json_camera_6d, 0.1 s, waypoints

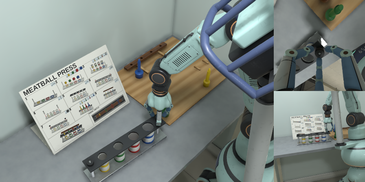R 87 105 1289, 0 69 72, 85 38 -37, 36, tips 0 -26 146, 23 14 146, -23 13 146. Base. Camera 1128, 0 -69 -73
{"arm": {"position": [0.087, 0.105, 1.289], "rotation": [0.526, -0.618, 0.584, 0.850, 0.378, -0.366], "gripper": 0.036, "thumb": [0.000, -0.026, 0.146], "index": [0.023, 0.014, 0.146], "middle": [-0.023, 0.013, 0.146]}, "base": [0.000, 0.000, 0.000]}

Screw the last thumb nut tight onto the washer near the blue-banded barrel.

{"arm": {"position": [0.088, 0.106, 1.289], "rotation": [0.529, -0.616, 0.583, 0.849, 0.381, -0.368], "gripper": 0.026, "thumb": [0.000, -0.020, 0.146], "index": [0.020, 0.012, 0.146], "middle": [-0.019, 0.011, 0.146]}, "base": [0.000, 0.000, 0.000]}
